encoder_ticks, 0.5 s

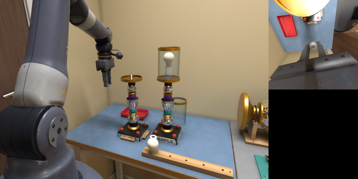R joints -18 32 75 0 72 -86, 521 145 250, 1 0 -100, -97 -24 -1, 28. Torso joints 461. Base. Camera -122 -348 458, 84 45 -29, 46 -89 -4
1848,2412,2902,2045,2872,1070,28,461,0,0,2048

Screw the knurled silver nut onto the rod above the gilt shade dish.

1971,2347,2834,2045,3004,975,22,461,0,0,2048
